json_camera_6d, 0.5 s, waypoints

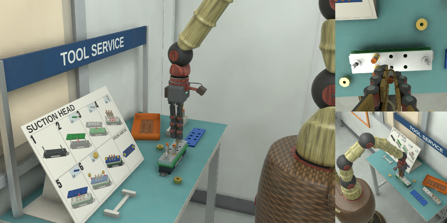R 35 75 1240, -2 94 33, 34 -30 89, 9. Base. Camera 605, 3 -94 -34
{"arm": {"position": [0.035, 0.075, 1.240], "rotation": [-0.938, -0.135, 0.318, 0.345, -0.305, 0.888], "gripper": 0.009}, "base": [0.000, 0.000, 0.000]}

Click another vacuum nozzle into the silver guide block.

{"arm": {"position": [0.035, 0.086, 1.244], "rotation": [-0.941, -0.131, 0.311, 0.337, -0.310, 0.889], "gripper": 0.000}, "base": [0.000, 0.000, 0.000]}
